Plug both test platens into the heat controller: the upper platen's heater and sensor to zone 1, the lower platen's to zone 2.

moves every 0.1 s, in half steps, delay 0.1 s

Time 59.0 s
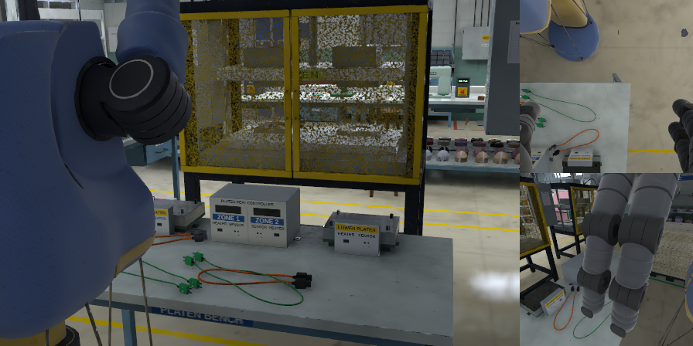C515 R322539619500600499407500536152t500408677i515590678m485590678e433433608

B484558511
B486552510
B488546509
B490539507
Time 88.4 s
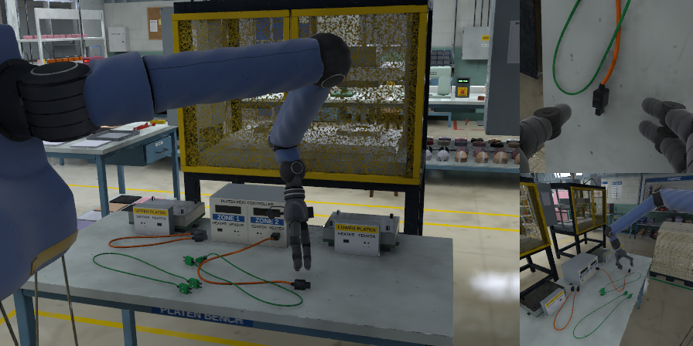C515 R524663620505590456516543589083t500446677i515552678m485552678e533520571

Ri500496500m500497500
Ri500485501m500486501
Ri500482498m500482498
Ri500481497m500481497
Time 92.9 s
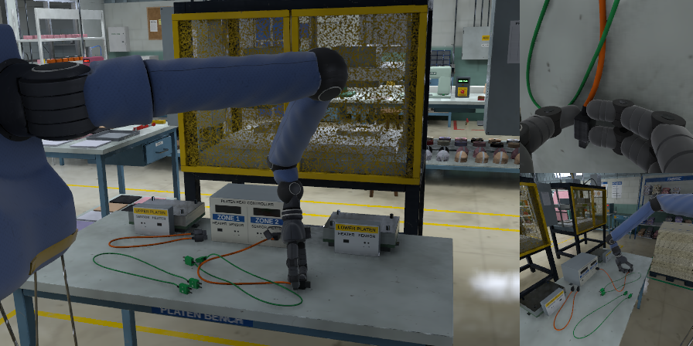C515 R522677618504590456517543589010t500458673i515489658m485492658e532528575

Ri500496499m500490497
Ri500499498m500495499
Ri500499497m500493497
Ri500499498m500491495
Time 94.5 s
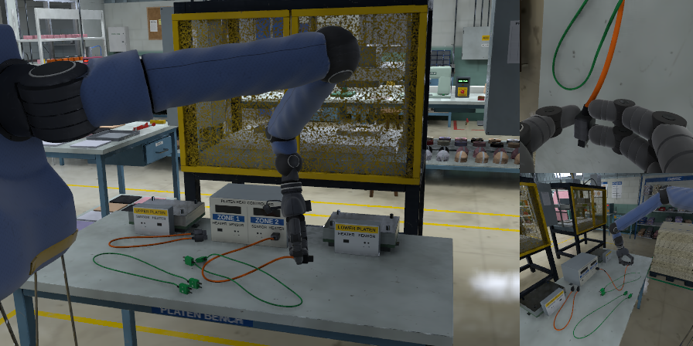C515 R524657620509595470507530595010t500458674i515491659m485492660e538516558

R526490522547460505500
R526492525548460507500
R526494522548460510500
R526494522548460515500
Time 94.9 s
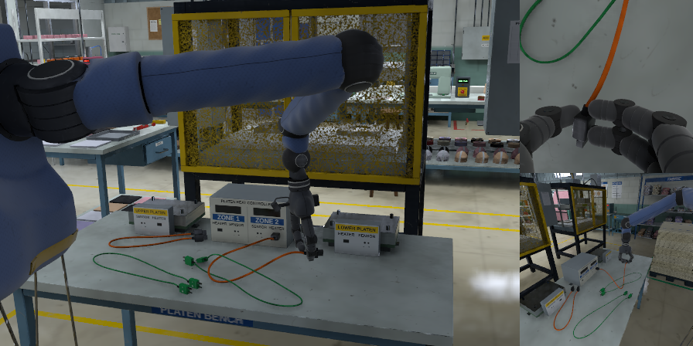C515 R530655626509600503479499598010t500458674i515491659m485491658e544519529

R529494522548460518500
R533492524546460520500
R533494524543460522500
R535496525543460525500
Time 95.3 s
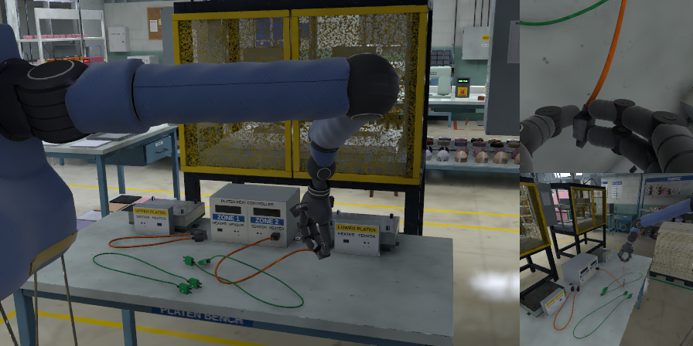C515 R535654632492594534455466582010t500458674i515491659m485491658e544529502

R535496525543460528500
R535494525540460531500
R536494526537462534500
R532496525533464532500
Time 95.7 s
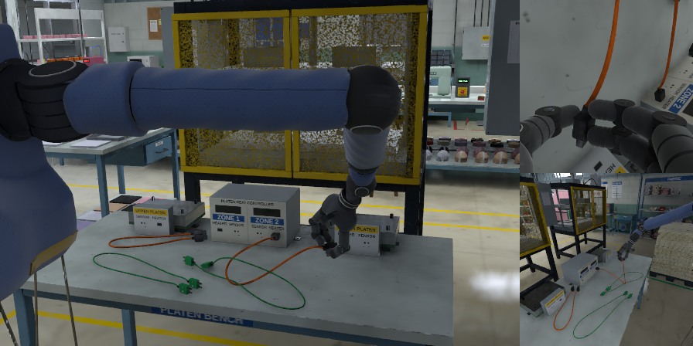C515 R542653638462577552445436554010t500458674i515491659m485491658e544533498

R528498521528468529500
R524496519525472526500
R519496517519476523500
R517500515515478522500
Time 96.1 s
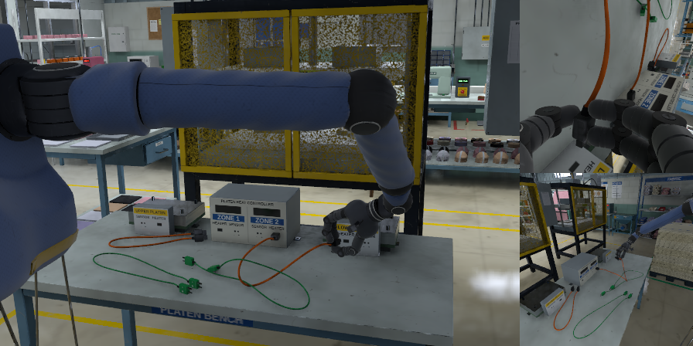C515 R548652643436555553451417527010t500458674i515491659m485491658e545536513

R514502517512480519500
R514504517512482519500
R515510524509484516500
R516522532508486514500
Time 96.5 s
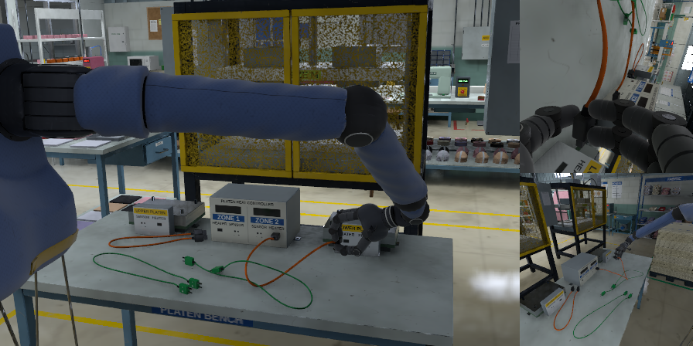C515 R551652648421540547461409512010t500458674i515491659m485491658e544546528

R515528539507490513500
R510532537503494509500
R508528534
R502514520
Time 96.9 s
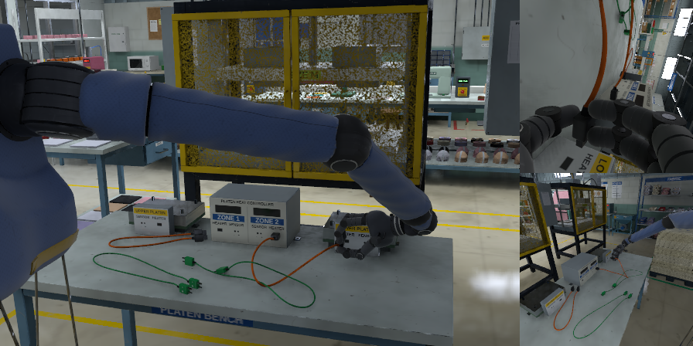C515 R554657654415532542468406505010t500458674i515491659m485491658e539562544

hold
R497494497501502499500
hold
R497496500
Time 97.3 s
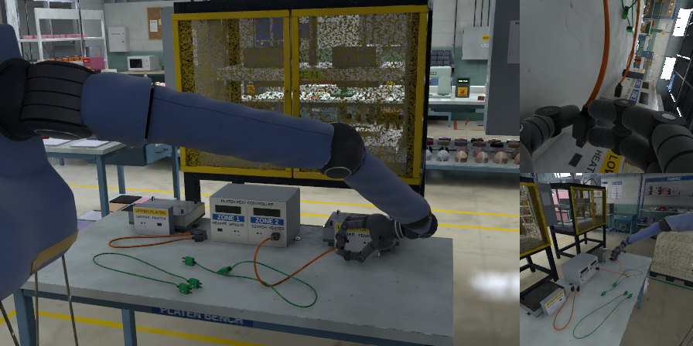C515 R555661657415531542468405505010t500457674i515491659m485491658e538566548

hold
hold
hold
hold
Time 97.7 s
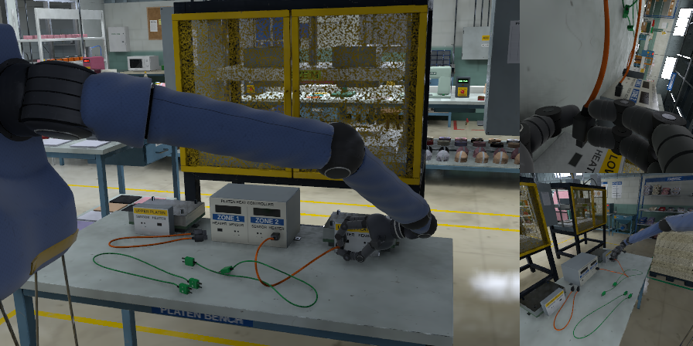C515 R555661658415531542468405505010t500457674i515491659m485491658e538566548

hold
hold
hold
R500498500501500499500
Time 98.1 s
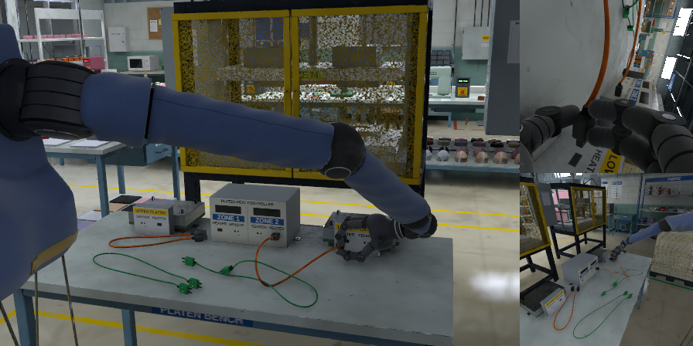C515 R555661657415531542468405505010t500457674i515491659m485491658e538566548

R503498503503498494500
R506498503503498494500
R507498504503500494500
R507500504503500494500
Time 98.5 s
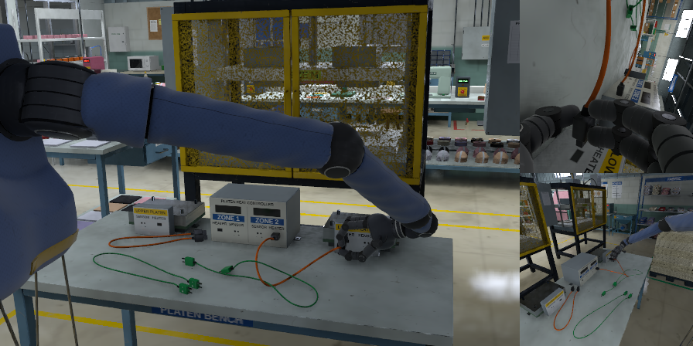C515 R557661658415532542466406503010t500457674i515491659m485491657e537566549

R506498506503500494500
R503498506503498494500
R501496507
R501496510
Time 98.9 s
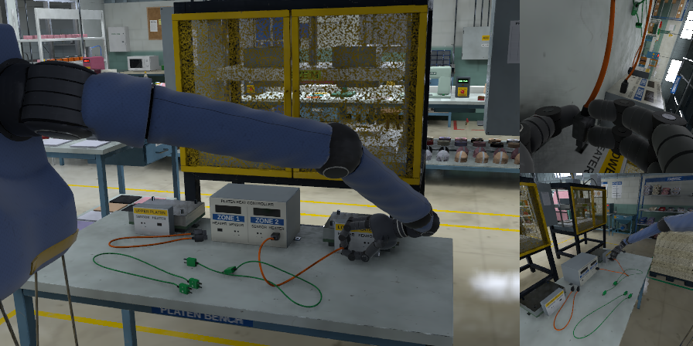C515 R559662659416534543462407501010t500457674i515491659m485491657e537567551

R501496510
R498496510
R498494510
R500494508
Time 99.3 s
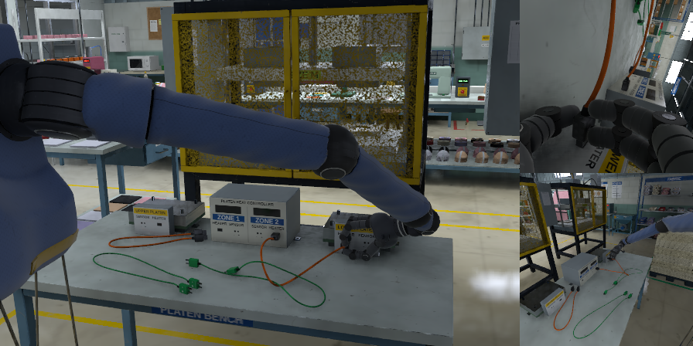C515 R559662662416535542462407501010t500457674i515491659m485491657e535568554

R501492513
R502494517
R502494517
R501494516501500499500i500496498m500497502
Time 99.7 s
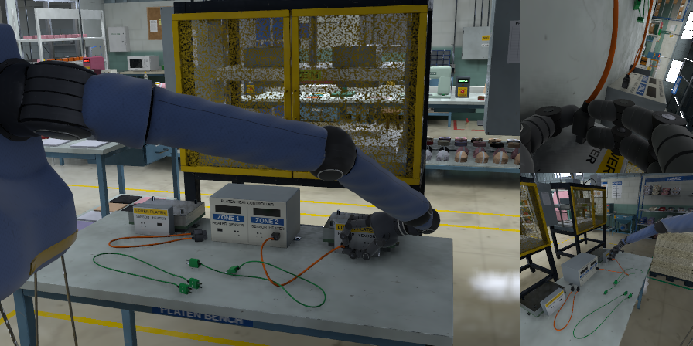C515 R560662663416535542462407502010t500457674i515490659m485490656e534570557

R496496498500500500500i500494496m500494501
R496496496501500499500i500492494m500491499
Ri500490492m500491498
R494492500i500489491m500489494
